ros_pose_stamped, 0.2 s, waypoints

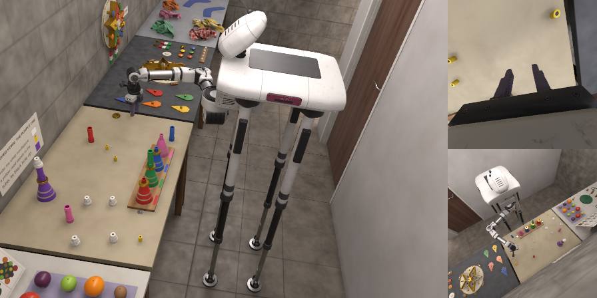R 685 -222 122, 0 1 -100, -23 -97 -1, 40. Base. Camera 179 1418 1301, 0 -77 -63, -99 -10 12
pose: {position: {x: 0.6853, y: -0.2220, z: 0.1223}, orientation: {x: -0.993, y: 0.117, z: 0.001, w: 0.003}}
gripper: {position: 0.0396}
base: {forward: 0.0000, left: 0.0000, turn_left: 0.000}

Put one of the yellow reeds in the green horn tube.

pose: {position: {x: 0.7085, y: -0.2676, z: 0.1063}, orientation: {x: -0.991, y: 0.130, z: 0.000, w: -0.001}}
base: {forward: 0.0000, left: 0.0001, turn_left: 0.000}
